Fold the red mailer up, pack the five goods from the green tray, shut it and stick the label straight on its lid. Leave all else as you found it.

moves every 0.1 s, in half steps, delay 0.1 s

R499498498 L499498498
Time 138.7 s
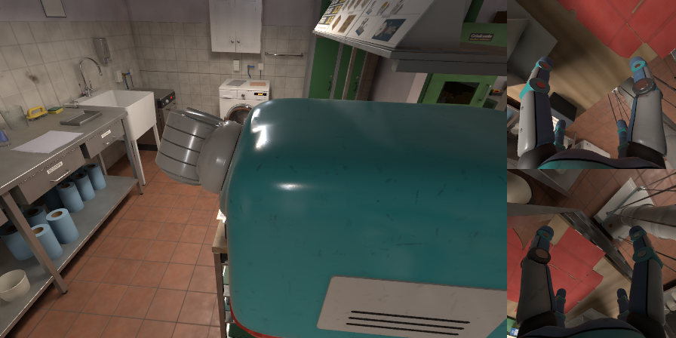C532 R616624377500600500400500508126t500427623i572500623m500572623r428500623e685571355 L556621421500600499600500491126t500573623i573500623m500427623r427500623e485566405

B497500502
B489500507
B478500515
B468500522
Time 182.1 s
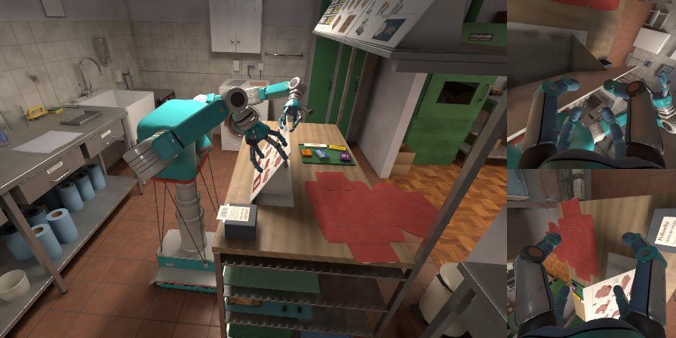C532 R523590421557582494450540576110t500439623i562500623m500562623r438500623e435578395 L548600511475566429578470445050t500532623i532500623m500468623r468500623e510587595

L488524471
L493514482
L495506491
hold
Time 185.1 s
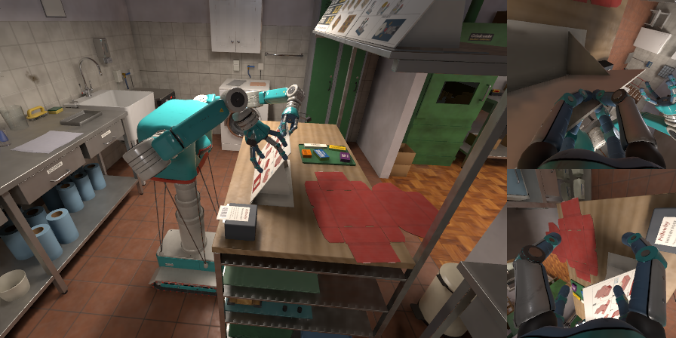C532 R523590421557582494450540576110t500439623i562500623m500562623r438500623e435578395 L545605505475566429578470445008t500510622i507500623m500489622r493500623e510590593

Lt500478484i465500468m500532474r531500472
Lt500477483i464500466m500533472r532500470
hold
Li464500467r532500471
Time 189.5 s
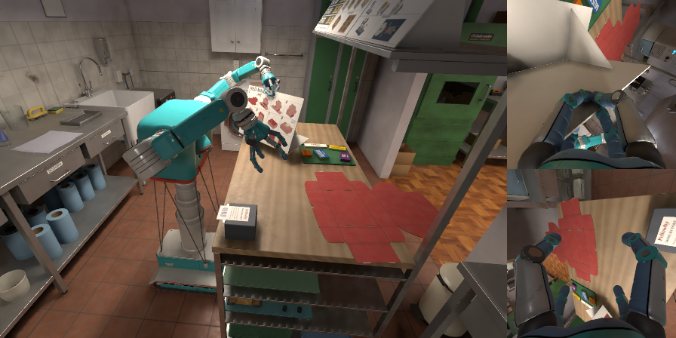C532 R523590421557582494450540576110t500439623i562500623m500562623r438500623e435578395 L538585602531566431594470514003t500508621i506500623m500492622r493500622e466582672

L509498590500472500500t500482488i462499462r531499473
L509498590500472500500
L507498591500474500500
L506500590500476500500
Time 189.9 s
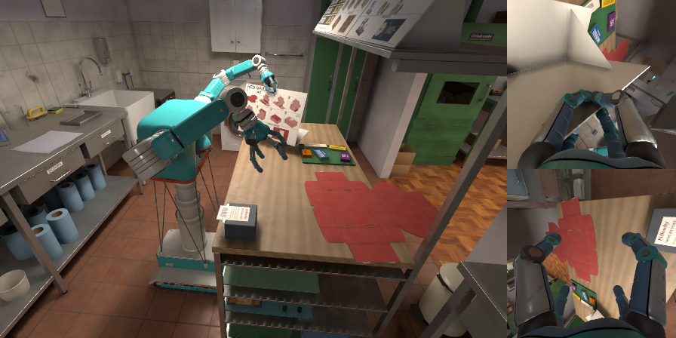C532 R523590421557582494450540576110t500439623i562500623m500562623r438500623e435578395 L541585622545566439589470534003t500508621i506500623m500492622r493500622e455581676

L508500588500478500500
L509500590500478500500
L508500588500476500500
L508502588500476500500
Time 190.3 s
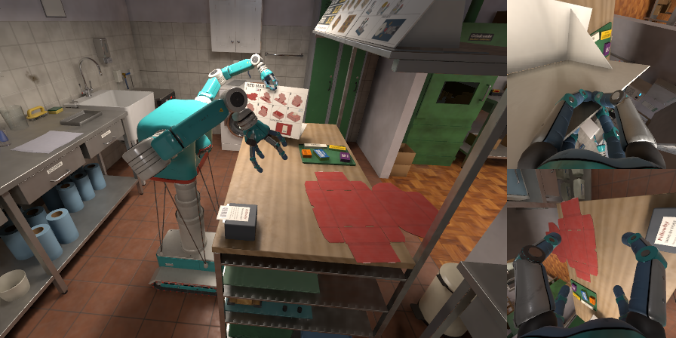C532 R523590421557582494450540576110t500439623i562500623m500562623r438500623e435578395 L543586642555566448582470549003t500508621i506500623m500492622r493500622e448580677

L508500588502478499500
L508502588500478500500
L508502588500476500500t500483488i462499461r531499474
L508500588500476500500
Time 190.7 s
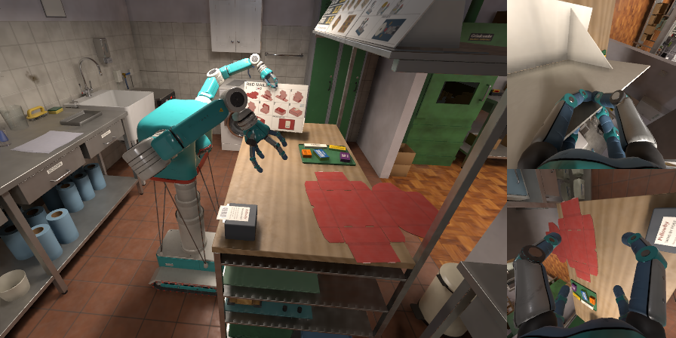C532 R523590422557582494450540576110t500439623i562500623m500562623r438500623e435578395 L546588664564566460571470564003t500508621i506500623m500491622r493500622e445580678

L508500588500476500500
L508504586500478500500
L506520571500482500500
L503536553500488500500
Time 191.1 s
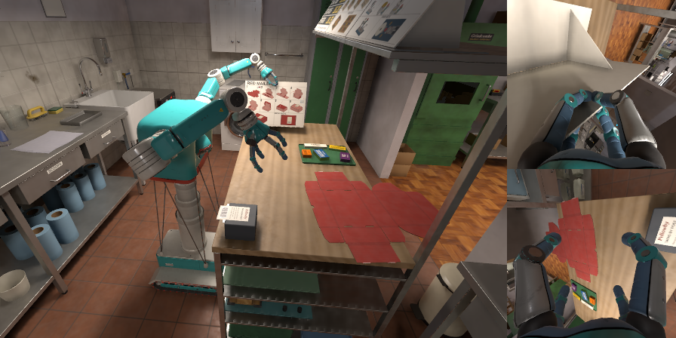C532 R523590421557582494450540576110t500439623i562500623m500562623r438500623e435578395 L549589684570566472559470575003t500508621i506500623m500492622r493500623e447581678

L501536528502494499500
L499530514
L500520521500498500500i462499460r531499474
L500516537
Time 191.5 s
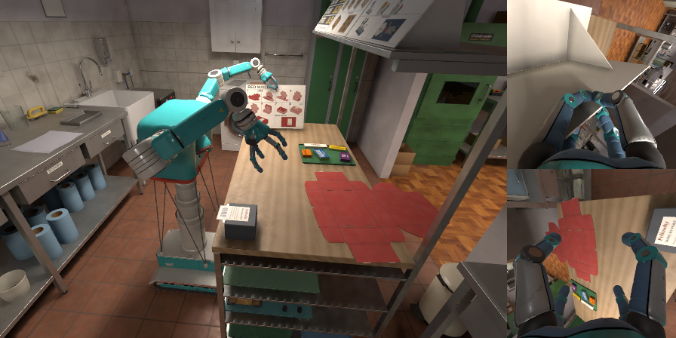C532 R523590422557582494450540576110t500439623i562500623m500562623r438500623e435578395 L549597690571566475555470577003t500508621i506500623m500492622r493500623e446581678

L502516548
L502516548i461499460r531499473
L502516548
L504518547
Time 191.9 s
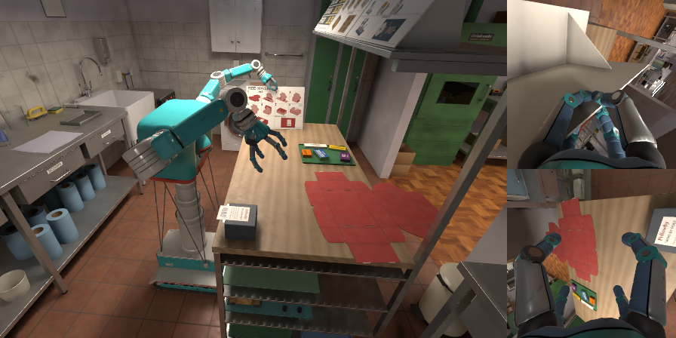C532 R523590421557582494450540576110t500439623i562500623m500562623r438500623e435578395 L550601699571565475555470578004t500508622i506500623m500491622r494500622e451584678

L503516540
L502514530i461499459r529499474
L502510517
L501504507t500480487i461499459r529499475
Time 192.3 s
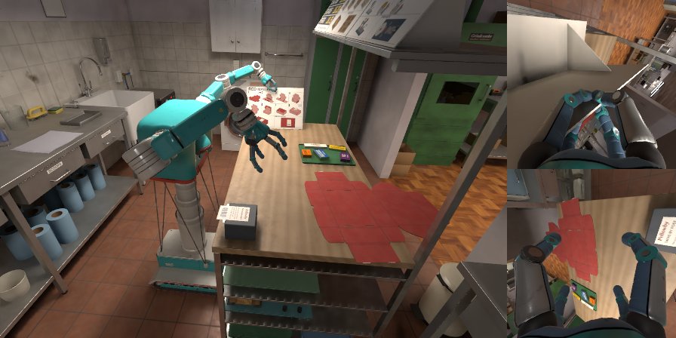C532 R523590421557582494450540576110t500439623i562500623m500562623r438500623e435578395 L551604708571565474555472579005t500510622i507500624m500491622r495500622e459588677

hold
hold
L501502502t500485490i467499471m501525481r523499483
Lt500495497i487500492m500510495r508500495
Lt500501500i501500500m500499500r499500500
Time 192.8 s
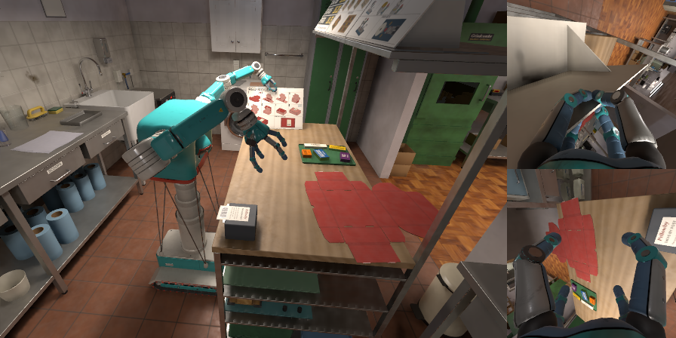C532 R523590421557582494450540576110t500439623i562500623m500562623r438500623e435578395 L551605709572565474554472579006t500510622i507500624m500491622r495500622e460588677

Lt500502500i502500500m500498500r498500500
Lt500503500i503500500m500497500r497500500
Lt500504500i504500500m500496500r497500500
Lt500513500i517500499m500486501r484500500
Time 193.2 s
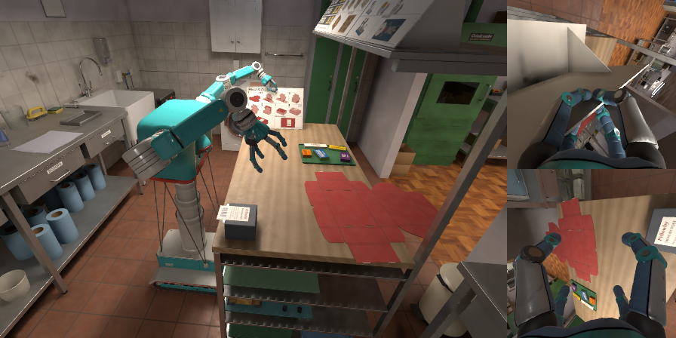C532 R523590421557582494450540576110t500439623i562500623m500562623r438500623e435578395 L551605709571565475555470578011t500513623i510500624m500488622r491500623e459588677

Lt500524499i523500499m500475500r476500500
Lt500529499i528500499m500468499r471500500
Lt500527500i528500500m500470500r471500501
Lt500525501i528500500m500473501r471500501
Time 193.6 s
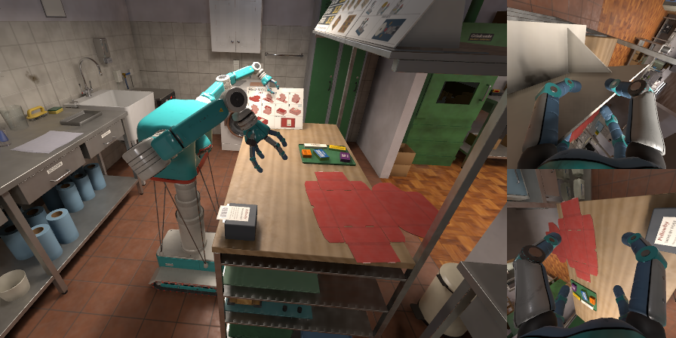C532 R523590421557582494450540576110t500439623i562500623m500562623r438500623e435578395 L551606709571566475555470578062t500539622i533500623m500463622r468500623e459588677

Lt500524501i529500500m500474501r471500500
Lt500522500i528500499m500476500r472500499
Lt500514500
Lt500508499
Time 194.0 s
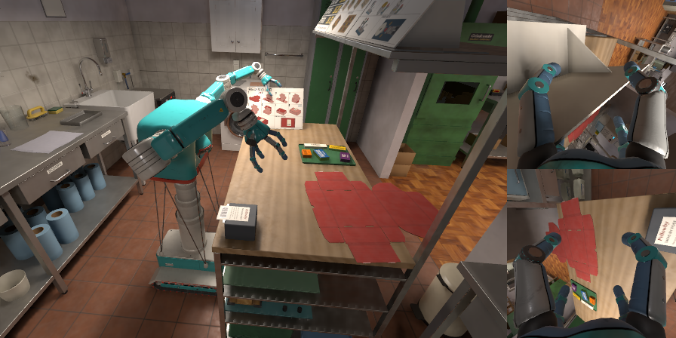C532 R523590421557582494450540576110t500439623i562500623m500562623r438500623e435578395 L551605709571566475555470578123t500568624i567500624m500432624r434500624e459588677

hold
Lt500501500
hold
hold
hold
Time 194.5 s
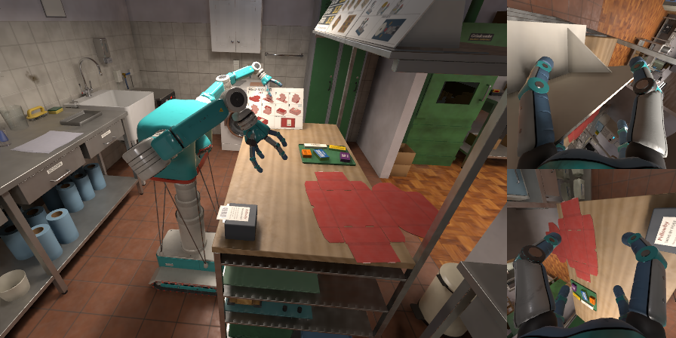C532 R523590421557582494450540576110t500439623i562500623m500562623r438500623e435578395 L551605709571566475555470578126t500573623i573500623m500427623r427500623e459588677

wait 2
L493492501
L467468510
L439440518
L431428509502504499500
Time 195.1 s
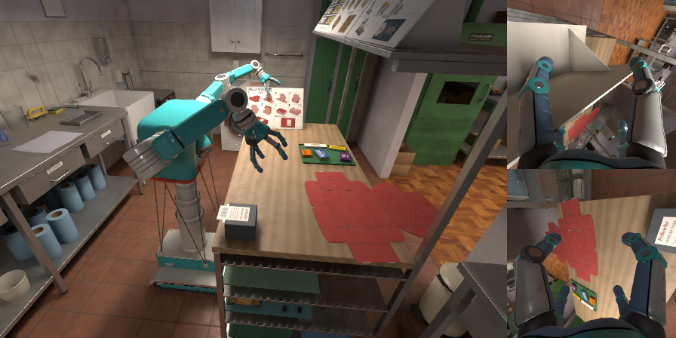C532 R523590421557582494450540576110t500439623i562500623m500562623r438500623e435578395 L546601710571566475555470578126t500573623i573500623m500427623r427500623e457587677

L440430486504508499500
L467442449510516499500
L489458420514522498500
L508484406514524498500
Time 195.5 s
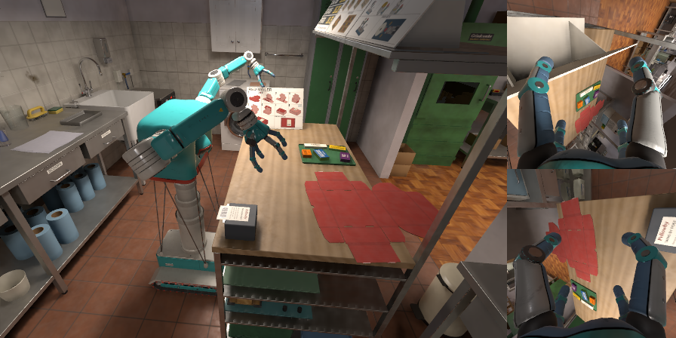C532 R523590421557582494450540576110t500439623i562500623m500562623r438500623e435578395 L536588704570566473561465571126t500573623i573500623m500427623r427500623e447581678

R504500502 L520508404514524498500
R523516512 L528528410516524497500
R545536522499498498500 L533542416516526497500
R556544525500496497500 L537548418514526498500
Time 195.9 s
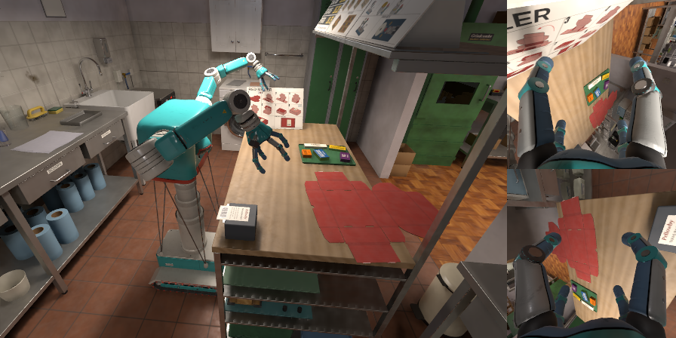C532 R527593423557582494450541576110t500438623i562500623m500562623r438500623e437578395 L540591683565569469572456554126t500573623i573500623m500427623r427500623e441578678

R556544525 L539546416514524498500
R555542524500498497500 L536544416516524497500
R553542525500496497500 L533544416516526497500
R553542525500496497500 L534546417516526497500e540514497
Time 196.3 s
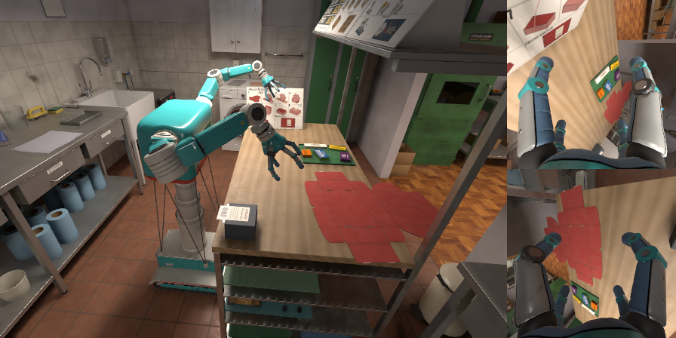C532 R539603429559581496448541575110t500438623i562500623m500562623r438500623e447582397 L549602664560572465580450533126t500573623i573500623m500427623r427500623e445581678

R555542524 L537546418516524497500e546514495
R555542524500498497500 L536544416516524497500
R553542525500496497500 L537546418516524500500
R555542527 L543544421514524498500
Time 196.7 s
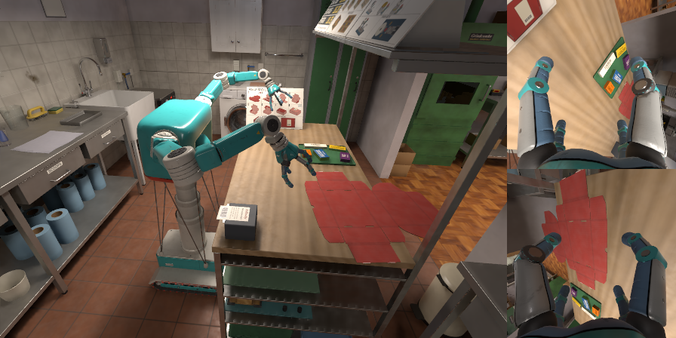C532 R553614435560580498447542573110t500438623i562500623m500562623r438500623e460588402 L558614643554576463583445508126t500573623i573500623m500427623r427500623e459586676

R555544527500498497500 L547542423516524497500
R553542525499498496500 L551542424516524497500
R553540525499496496500 L555540426516524497500
R553542525e540520531 L558538426516524497500
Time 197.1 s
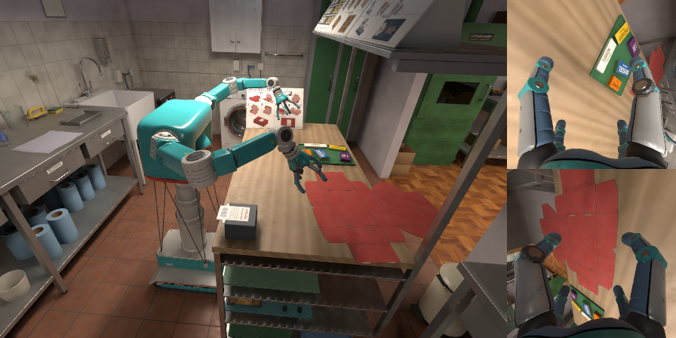C532 R564623440561579499446543572110t500438623i562500623m500562623r438500623e467592406 L568623628549579463582444489126t500573623i573500623m500427623r427500623e471590672

R555544524500498497500e540520534 L559538428516524497500
R555540524500498497500 L561538429516522497500
R553542525500498497500 L559538428516522497500
R553542525500496497500 L559538428516524497500
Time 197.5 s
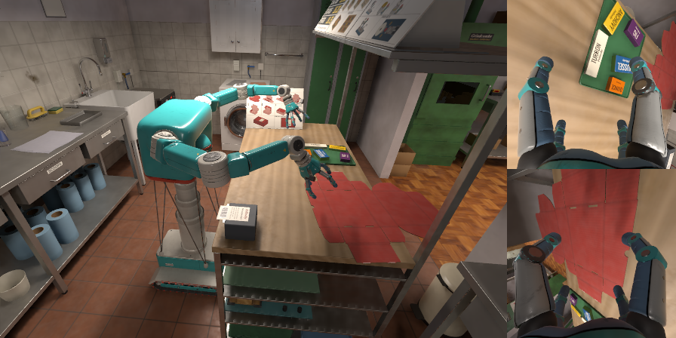C532 R577633445563578500445544571110t500438623i562500623m500562623r438500623e477597414 L581633612544582464577445467126t500573623i573500623m500427623r427500623e489596660

R553542525 L559538428516524497500
R553540525500498497500 L559536428516524497500
R549538523499498496500 L554536435514522498500
R529522515 L533520458509512498500
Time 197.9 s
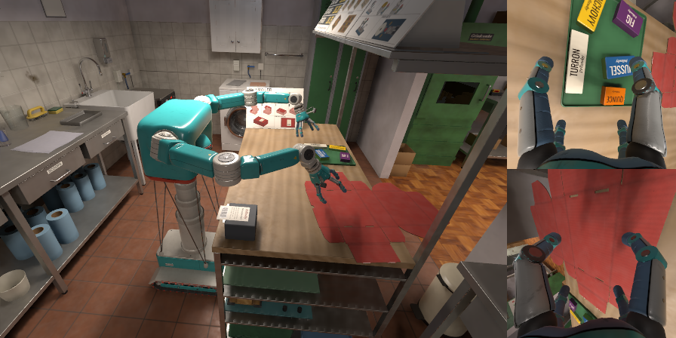C532 R590644451564577502444545570110t500438623i562500623m500562623r438500623e486603425 L594642596538586466568449447126t500573623i573500623m500427623r427500623e504601640

L509502487504504499500
L497494503502500499500
hold
hold
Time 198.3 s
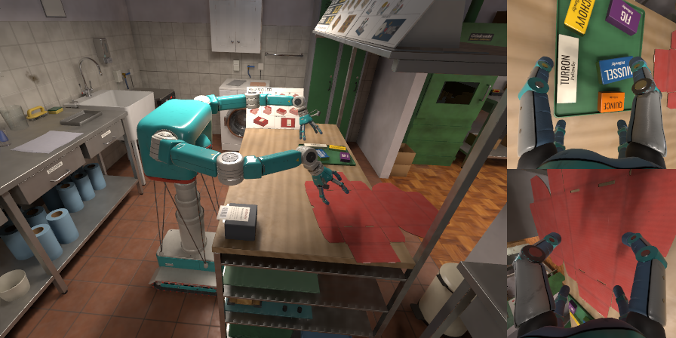C532 R592645452564577501444545570110t500438623i562500623m500562623r438500623e489605430 L597644592537587467565450443126t500573623i573500623m500427623r427500623e508602630

hold
hold
L497496503
R499496498 L497496503
